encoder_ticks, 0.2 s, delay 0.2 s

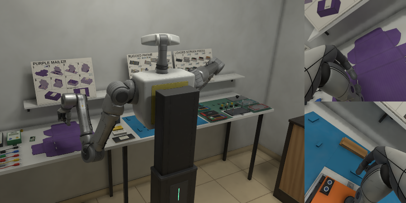R joints 71 77 -125 141 -2 -65 121, 448 -281 88, 1 0 -100, 100 -7 1, 35, tips 14 16 127, 16 88 129, 6 47 79, -11 43 71. L joints 5 20 21 136 19 -107 10, 456 460 154, 0 0 -100, -97 -24 0, 4, tips 17 -36 122, 19 -66 124, 7 -47 81, -11 -43 71. Torso joints 820. Base. Camera -1135 665 896, 83 -43 -35, -45 -89 2
2858,2928,624,3651,2025,1311,3424,35,14,16,127,16,88,129,6,47,79,-11,43,71,2101,2274,2283,3591,2262,826,2162,4,17,-36,122,19,-66,124,7,-47,81,-11,-43,71,820,0,0,2048

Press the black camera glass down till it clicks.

2921,3139,608,3638,2085,1474,3334,39,13,13,128,16,89,129,6,47,80,-11,44,71,2102,2274,2283,3591,2262,825,2163,4,17,-36,122,19,-66,123,7,-46,80,-11,-43,72,820,0,0,2048
